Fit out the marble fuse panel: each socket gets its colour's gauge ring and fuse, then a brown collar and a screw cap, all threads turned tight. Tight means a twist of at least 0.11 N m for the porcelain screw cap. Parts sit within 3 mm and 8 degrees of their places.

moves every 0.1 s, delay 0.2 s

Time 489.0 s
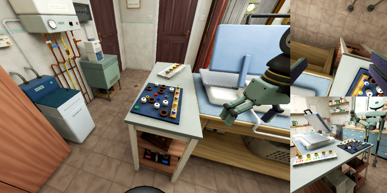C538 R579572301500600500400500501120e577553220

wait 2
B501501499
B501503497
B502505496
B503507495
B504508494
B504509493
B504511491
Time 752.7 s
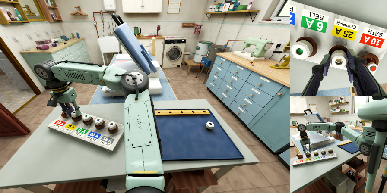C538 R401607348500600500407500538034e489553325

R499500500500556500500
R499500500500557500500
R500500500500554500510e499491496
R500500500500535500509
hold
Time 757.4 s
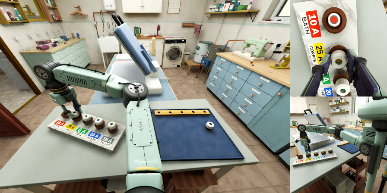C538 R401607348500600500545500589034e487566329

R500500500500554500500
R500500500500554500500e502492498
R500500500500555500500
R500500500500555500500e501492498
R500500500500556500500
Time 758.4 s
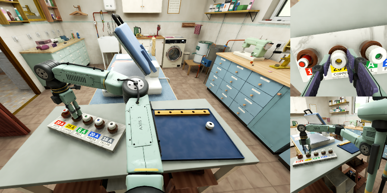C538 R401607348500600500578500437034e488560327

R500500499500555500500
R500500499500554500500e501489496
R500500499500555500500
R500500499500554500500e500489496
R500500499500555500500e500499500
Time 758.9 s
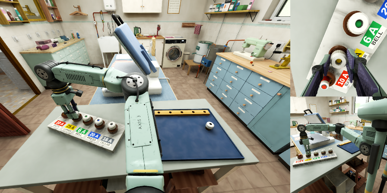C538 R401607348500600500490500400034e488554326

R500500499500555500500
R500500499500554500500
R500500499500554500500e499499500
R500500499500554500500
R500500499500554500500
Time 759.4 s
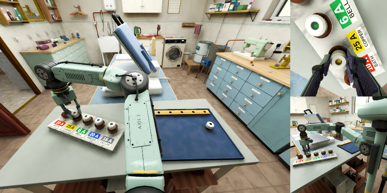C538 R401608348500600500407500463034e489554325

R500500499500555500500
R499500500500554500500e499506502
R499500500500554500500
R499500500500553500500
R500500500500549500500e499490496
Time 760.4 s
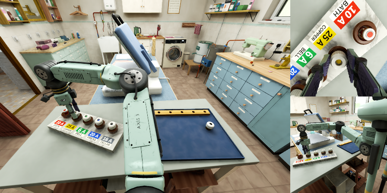C538 R401608348500600500469500595035e489551324

hold
hold
R500500500500502500512
hold
R500500500500501500500
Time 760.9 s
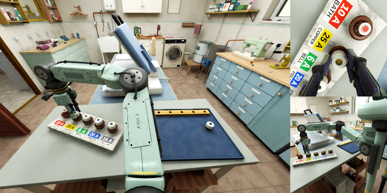C538 R401608348500600500473500596034e488550324

hold
hold
hold
R500488500
R500474500e498498499
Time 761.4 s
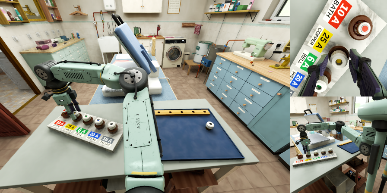C538 R401608348500600500474500597046e488550324

R500458500
R504453500500499500504
R523465498500494500500
R545484497500489500500
R557497498500483499500e556498499
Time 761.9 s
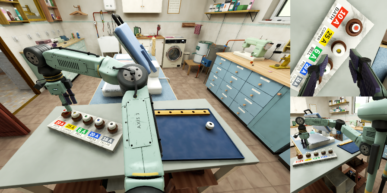C538 R407589347499600500469499595050e490546322

R558500497500479499500e555501497
R558501496499477499500e555504494
R558502496499477500500e554508492
R558501497499476500500
R558501496499476499500
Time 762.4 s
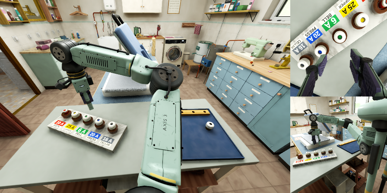C538 R434589345499600501439499579050e519547319

R558501496499476499500
R557501496500477499500e546515483
R558501497500477499500e546513478
R559501496499476499500e546504470
R557501496499476499500e542495464
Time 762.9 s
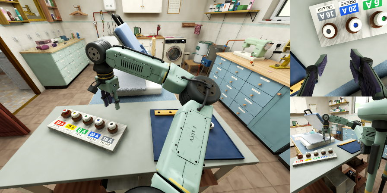C538 R467588343499600501410499543050e545555310

R557500496500477499500e540497462
R557500496500477499500e536500462
R557501497499477499500e533503462
R557501497499477499500e530501460
R556500497500477500500e526501460
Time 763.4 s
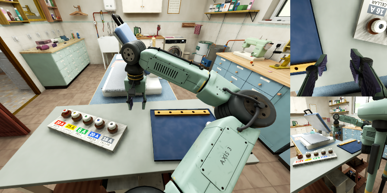C538 R497589340500600500400500502050e565555290

R558500496500476499500e523497457
R557500496500476499500e518493457
R556500497500477499500e515497462
R556500497500477499500e513500464
R556501496500477500500e510501468
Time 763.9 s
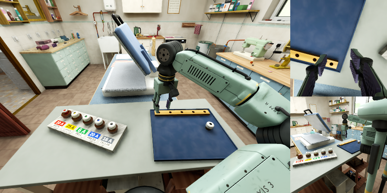C538 R527589338500600500408500461050e576554268

R556501496500477500500e508500469
R556502497500477499500e506500474
R556504497500477499500e506505478
R556507497500476499500e504502479
R555511496500476499500e504505482
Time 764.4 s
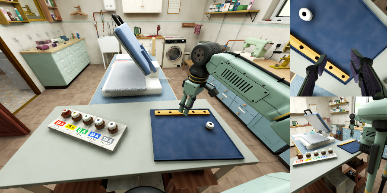C538 R554590335499600500429500430050e580556253

R553516496500477499500e503504484
R550523497500477499500e503506486
R541531498500476499500e505513490
R530535499500477499500e507522493
R515530500500484499500e505519496
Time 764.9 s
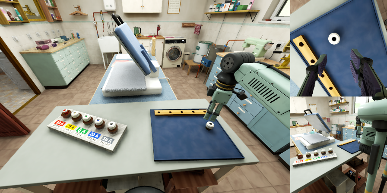C538 R580600333499600500465500407050e582559245

R506522500501490499500e503513497
R501512500e502507498
R500504500500498500500e500500500
Re500500501
hold
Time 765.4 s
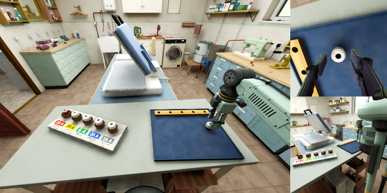C538 R585610333500600500482500402050e584565244

hold
R499507500
R499513500
R500515501
R500513500500500500479
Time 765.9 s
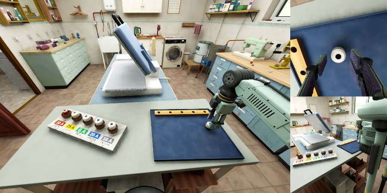C538 R584613333500600500481500402050e584567244

R500509500
R500505500
hold
hold
hold
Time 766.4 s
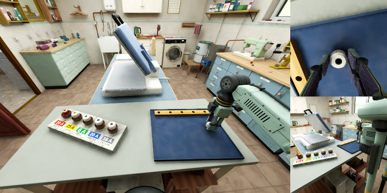C538 R584616333500600500481500402035e584570244

hold
R500500500500500500494
hold
hold
R499488500e498490500
R496474500
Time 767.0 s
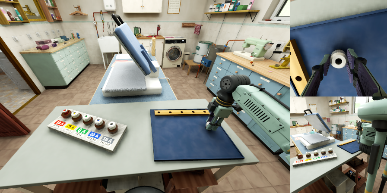C538 R584616333500600500482500402034e584570244

R485462501500495500500
R472458503500489500500e495480508
R460462504500483500500e494480511
R451471504500479500500e494484515
R447481505500478500500e495490517
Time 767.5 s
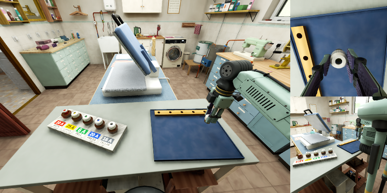C538 R574599334500600500496500400034e582560247

R444487505500478501500e495493521
R443491505499478501500e494494524
R442494505499478501500e493496527
R441497506500477501500e492497530
R442499506500478500500e491498531
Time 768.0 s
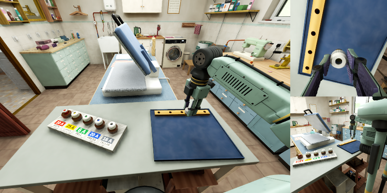C538 R544592337500600500536500407034e579556258

R442500505500478500500e488498535
R441500505500477501500e485498537
R442500505500477501500e483497537
R441500505500478501500e479496539
R441500505500478501500e476497540
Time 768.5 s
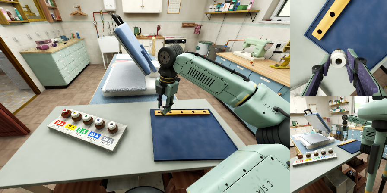C538 R514591341500600500570499429034e573554276

R441500506500477501500e472497540
R443500506501478500500e470497538
R443500505501478500500e467499538
R441500505500478501500e463499538
R443500505500478501500e460499535
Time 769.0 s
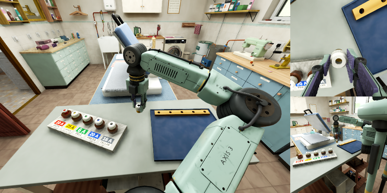C538 R483591344501600500593499463034e557552298

R443499505500478501500e457498532
R442500505501478500500e455500530
R442500505501478500500e452501528
R442500505500478501500e450502525
R441500505500477501500e448503522
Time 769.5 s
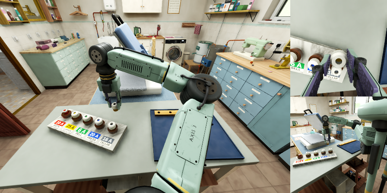C538 R453591347501600500600499502034e534552315

R441500506501477501500e446503518
R442500506501478501500e446503514
R441500506500478501500e443504511
R443501506501478500500e444504506
R443501506501478501500e442504502
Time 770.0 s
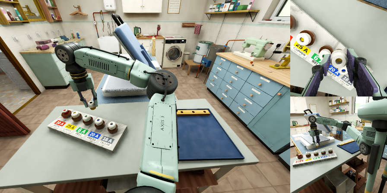C538 R419592351500600499589500546034e505553325

R442500506501478501500e441504497
R444501506501478501500e440505494
R447506505501478501500e444507491
R454511505501479501500e452507489
R469515504501484500500
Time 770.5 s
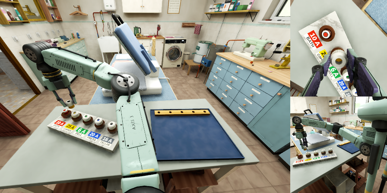C538 R390593354500600499564500577034e473556324

R483516503501490500500
R494511503501496501500
hold
hold
hold
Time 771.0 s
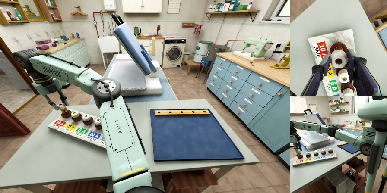C538 R383598355500600500553500585034e464559322

hold
R501502500
R501504499
R500505499
R500505500
R500505500
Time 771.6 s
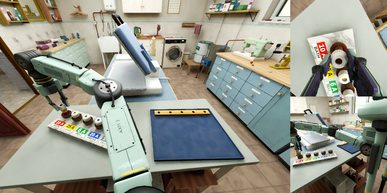C538 R383599354500600500553500585034e465560322

R500505500
R500505500
R501505501
R501505501
R500505500
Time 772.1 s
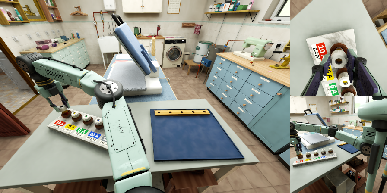C538 R383602355500600500553500585034e466561323

R500506500
R500506500
R500505500
R500504499
R500503500
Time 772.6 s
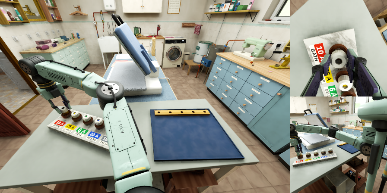C538 R383605355500600500553500585034e466563324

R500501500
hold
hold
R500501500500523500500e501496499
R500501500500545500500
R500501500500556500500
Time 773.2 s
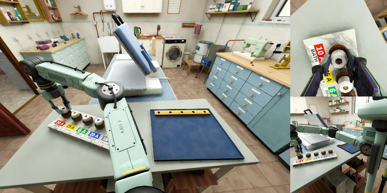C538 R383606355500600500563500578034e466563324

R500501500500557500500e500497499
R500501500500557500500
R500501500500557500500e501495499
R500501500500557500500
R500501500500557500500e500496499
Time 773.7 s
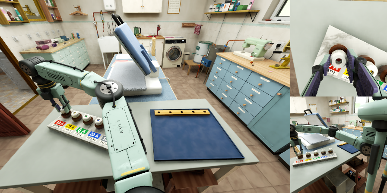C538 R383606355500600500598500478034e466561323

R500501500500557500500
R500501500500556500500e502495498
R500501500500558500500
R500500500500558500500e502494498
R500500500500557500500
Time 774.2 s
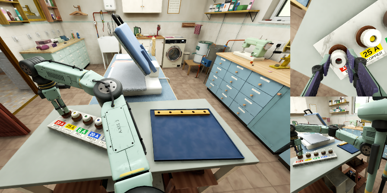C538 R383606355500600500531500405034e466559322

R500500499501557500500
R500500499501556500500e502494498
R500500499501556500500
R500500500500556500500e501493498
R500500499500556500500
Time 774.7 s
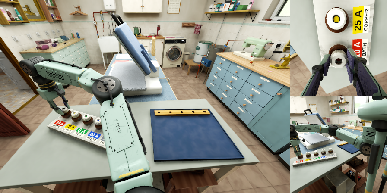C538 R383606355500600500435500424034e466556322

R500500499501557500500e501491497
R500500499500557500500
R500500499500557500500
R500500499500557499500e499493496
R500500499500556500500
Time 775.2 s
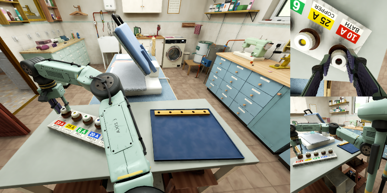C538 R383606355500600500400500507034e467553321

R500500499500557500500e501500500
R500500500500557500500
R500500499500556500500
R500500499500556500500e499494497
R500500500500553500510
